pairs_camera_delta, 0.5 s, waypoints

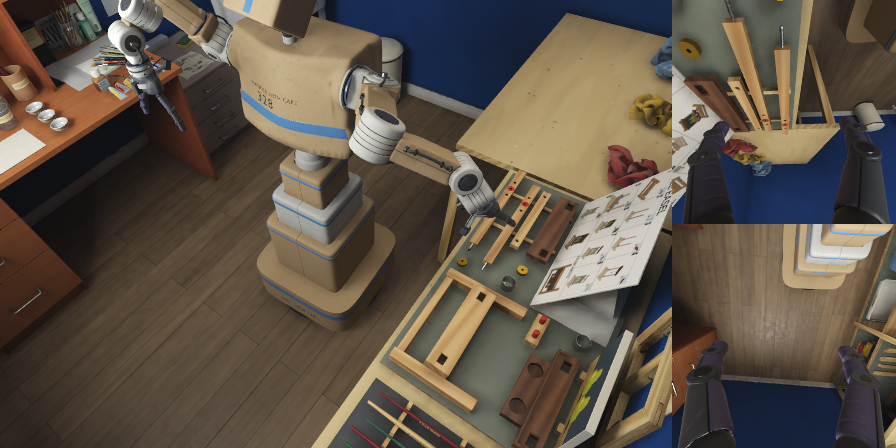R -479 -295 1246, 7 61 79, 83 41 -39, 126, tips 0 -74 146, 0 74 147. L 399 -34 1196, 40 13 91, -80 -44 41, 126, tips 0 75 146, 0 -74 147. Base. Camera 1100, -6 -61 -79

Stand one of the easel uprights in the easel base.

R: position x=+0 y=+0 z=+0 | L: position x=+33 y=-15 z=+44 rotation rx=+1.9 ry=+0.2 rz=+0.0 grip=-21 thumb thumb_x=+0 thumb_y=-14 thumb_z=+0 index index_x=+0 index_y=+15 index_z=+0
